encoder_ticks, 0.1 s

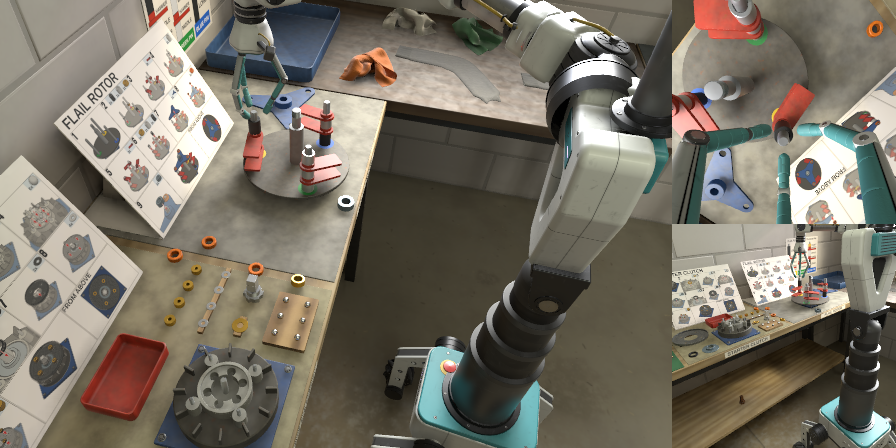R joints 104 37 -94 90 97 -90 33, 669 -183 971, 2 2 -100, 94 33 3, 37, tips 0 -24 199, 21 13 200, -22 13 199. Torso joints 306. Base. Camera 234 673 1624, 18 -66 -73, -95 -31 5
3232,2466,978,3067,3154,1019,2426,37,0,-24,199,21,13,200,-22,13,199,306,0,0,2048

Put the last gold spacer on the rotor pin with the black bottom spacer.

3263,2452,983,3127,3184,1005,2564,44,0,-27,199,24,15,200,-24,14,199,306,0,0,2048
